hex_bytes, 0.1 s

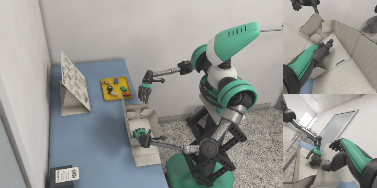R 65 1137 1370, -12 64 -75, -9 -76 -64, 70, tips 15 5 125, 21 90 125, 4 91 126, -13 91 122, -27 92 108. L 52 1306 1187, -3 97 23, 18 23 -96, 0, tips 64 -96 79, 23 -80 105, 5 -85 111, -14 -78 106, -31 -69 91. Base. Camera 2150, 2 62 79, 100 -3 0

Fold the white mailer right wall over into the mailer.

79871F7448257C9830412800800800800800800800800800800800800800800800800800800800800800FFF800800800800800800800800800800800800800800800800800800
